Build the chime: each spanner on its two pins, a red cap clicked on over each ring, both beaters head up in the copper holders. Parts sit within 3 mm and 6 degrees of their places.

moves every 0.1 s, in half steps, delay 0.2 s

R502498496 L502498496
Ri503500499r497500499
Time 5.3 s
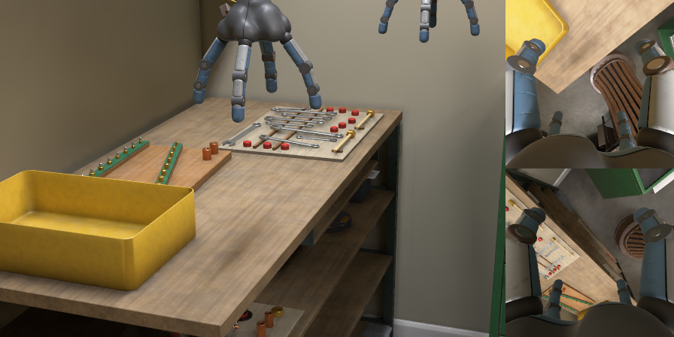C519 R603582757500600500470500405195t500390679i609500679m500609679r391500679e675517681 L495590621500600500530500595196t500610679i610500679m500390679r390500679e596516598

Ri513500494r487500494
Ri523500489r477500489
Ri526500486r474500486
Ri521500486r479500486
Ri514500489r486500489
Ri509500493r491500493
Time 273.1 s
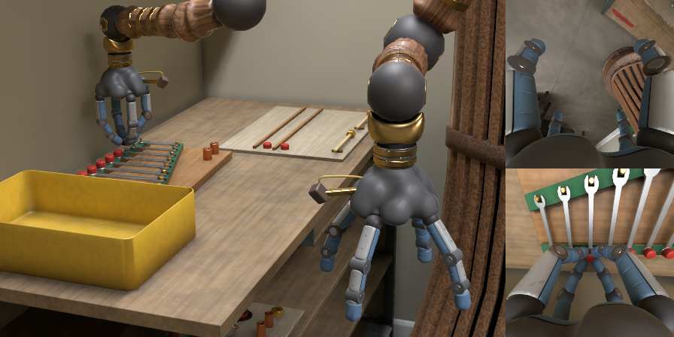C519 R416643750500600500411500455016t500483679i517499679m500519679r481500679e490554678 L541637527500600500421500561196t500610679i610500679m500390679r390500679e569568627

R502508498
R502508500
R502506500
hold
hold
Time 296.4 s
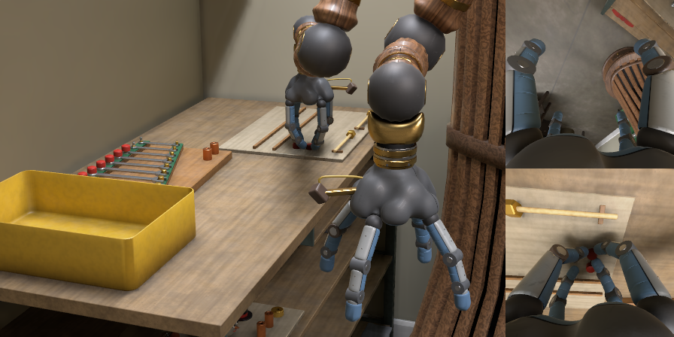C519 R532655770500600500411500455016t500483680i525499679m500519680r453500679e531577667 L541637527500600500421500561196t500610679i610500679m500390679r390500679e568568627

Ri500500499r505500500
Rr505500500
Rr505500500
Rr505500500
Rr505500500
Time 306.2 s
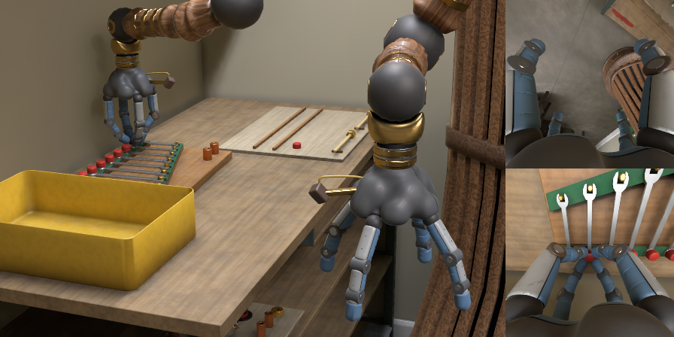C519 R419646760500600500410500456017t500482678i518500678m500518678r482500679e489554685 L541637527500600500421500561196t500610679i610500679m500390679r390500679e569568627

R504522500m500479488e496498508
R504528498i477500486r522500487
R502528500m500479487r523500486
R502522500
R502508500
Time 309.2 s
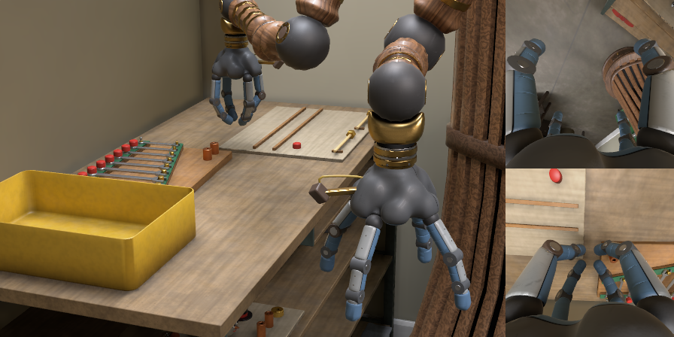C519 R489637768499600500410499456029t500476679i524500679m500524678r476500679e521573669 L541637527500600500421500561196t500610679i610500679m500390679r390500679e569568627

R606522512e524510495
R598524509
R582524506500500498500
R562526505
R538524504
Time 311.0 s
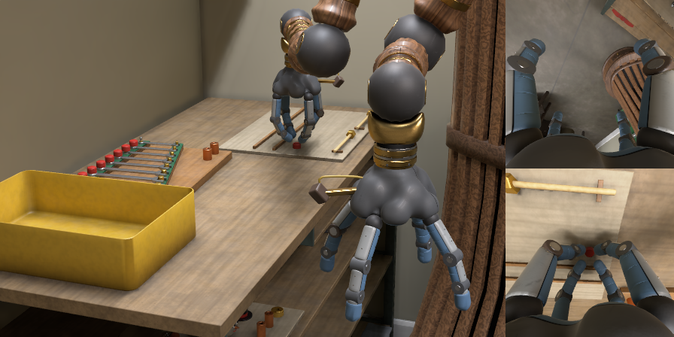C519 R524652772500600500410500456029t500476679i525500679m500524678r476500679e531578669 L541637527500600500421500561196t500610679i610500679m500390679r390500679e568568627

hold
hold
hold
R502502500t500504500i495500500m500496500r505500500
R502504500
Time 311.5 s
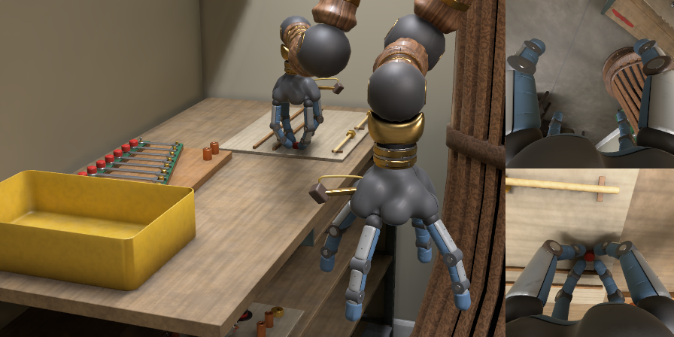C519 R524655772500600500410500456029t500476679i525500679m500524678r476500679e531578669 L541637527500600500421500561196t500610679i610500679m500390679r390500679e568568627

Rt500504500i495500500r505500500
Rt500504501i494500500m500496501r506500500
Rt500504501i495500500m500496501r506500500
Rt500505500i497500500m500495500r507500499
Rt500503498i495500497m499496497r506500497
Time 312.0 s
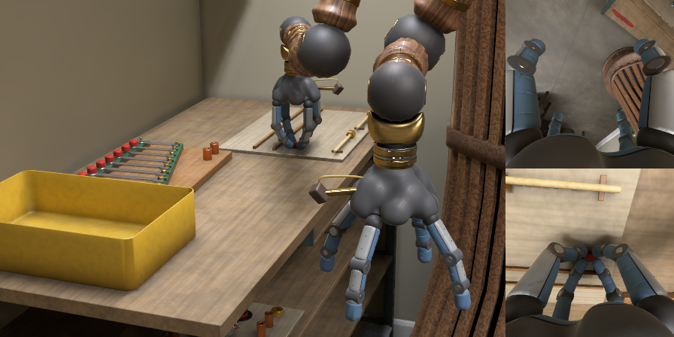C519 R524655772500600501410500456020t500481679i519500680m500520679r480500680e531578669 L541637527500600500421500561196t500610679i610500679m500390679r390500679e568568627

Rt500505496i491500495m499492495r510500494
Rt500506495i489500494m500490494r511500493
Ri490500495m500491495
R502498498t500506497
R498476498
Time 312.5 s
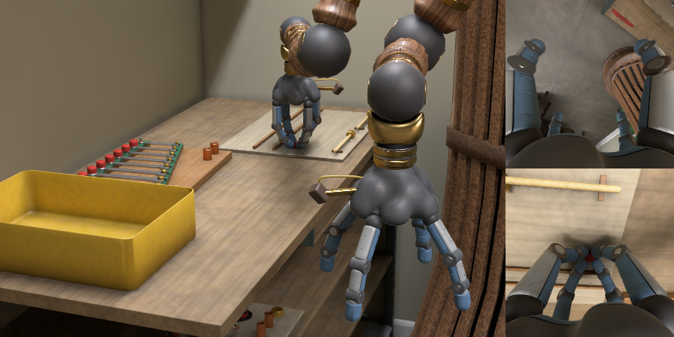C519 R524655772500600500410500456017t500482678i517500679m500518679r481500679e531578669 L541637527500600500421500561196t500610679i610500679m500390679r390500679e568568627

R486454497
R456448498
R426452498
R410456499
R404458499
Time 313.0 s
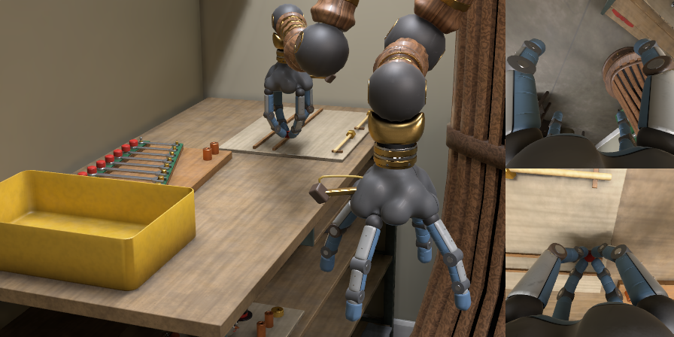C519 R516646772500600500410500456017t500482679i518500679m500518678r481500679e530577669 L541637527500600500421500561196t500610679i610500679m500390679r390500679e568568627

R402462499e471492519
R400468497e463488518
R398476497e457486518
R396482497e451482517
R396490499e447476515
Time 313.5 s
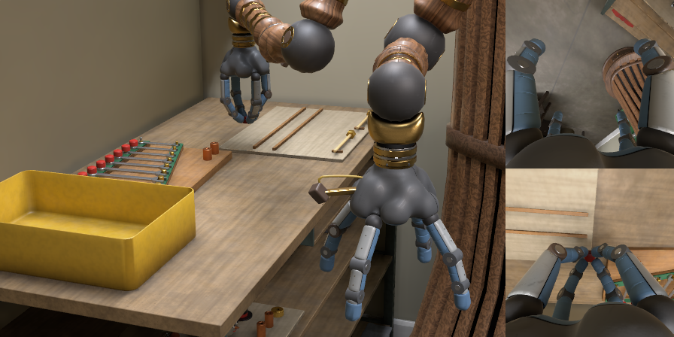C519 R489637771501600500410501456017t500482679i518500679m500518678r481500679e524576674 L541637527500600500421500561196t500610679i610500679m500390679r390500679e568568627

R396496497e445472515
R396500497e443468515
R394504496e441466515
R394506496e441464519
R396508497e445462521
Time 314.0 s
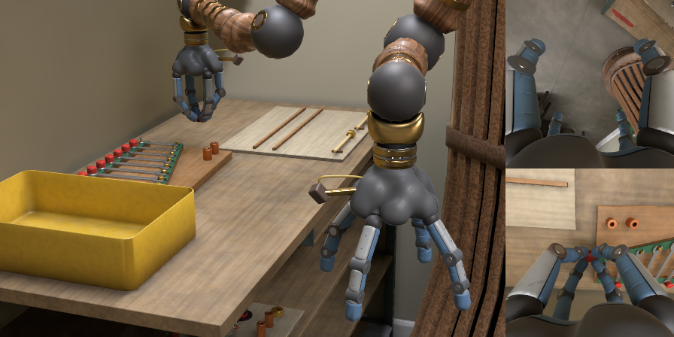C519 R459635771501600499410501456017t500482679i518500679m500518678r481500679e509569679 L541637527500600500421500561196t500610679i610500679m500390679r390500679e568568627

R400510497e447462525
R406514497i490499494m501492496r510500495e452464528
R422514496e460468528
R440514497e471474524
R462514496
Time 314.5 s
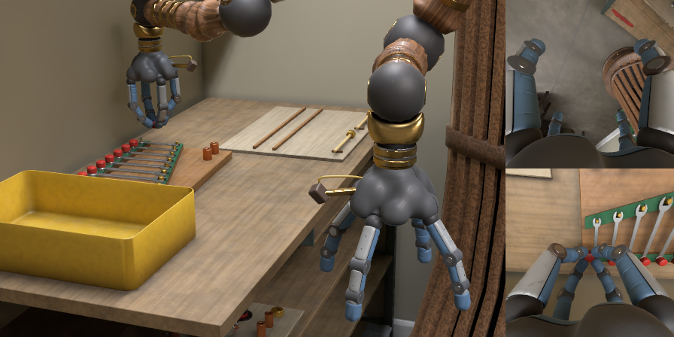C519 R431639771501600500410501456017t500482679i517500679m501518678r481500679e493559686 L541637527500600500421500561196t500610679i610500679m500390679r390500679e568568627

R482514495
R494508496
R500500498
hold
hold
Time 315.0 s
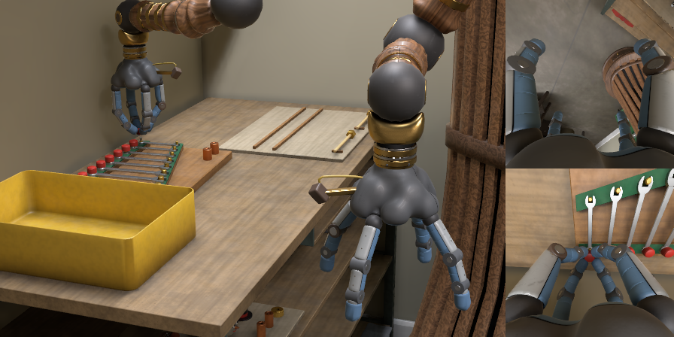C519 R423642770501600500410500456017t500482679i518500679m501518678r481500679e489555691 L541637527500600500421500561196t500610679i610500679m500390679r390500679e569568627

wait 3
Ri490500495m499492496r509499495
hold
hold
R502504498
R502512498
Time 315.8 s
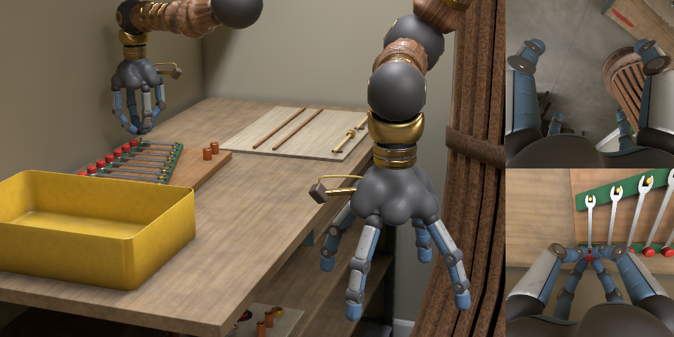C519 R423642770500600500410500456017t500482679i517500679m500518678r481500679e489555691 L541637527500600500421500561196t500610679i610500679m500390679r390500679e569568627

R504514500
R504512500
hold
hold
hold
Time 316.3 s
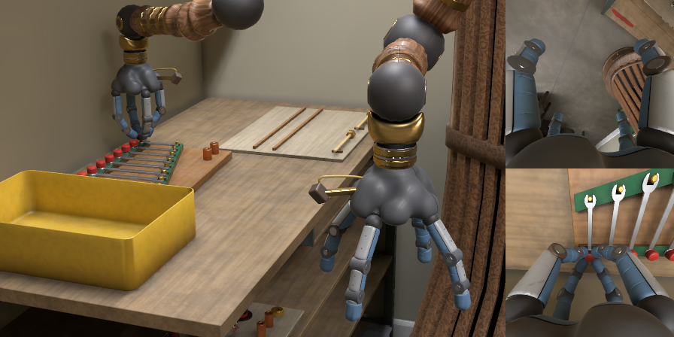C519 R423646770500600500410500456017t500482679i517500679m500518678r481500679e489556692 L541637527500600500421500561196t500610679i610500679m500390679r390500679e569568627

R502508498t500508496i488500494m500490495r512500495
R502520498t500513493i481500489m500483490r519500490
R504522500t500516491i477500486m500478487r524500486
R504528500
R504528498i477500486m499478487r524500485
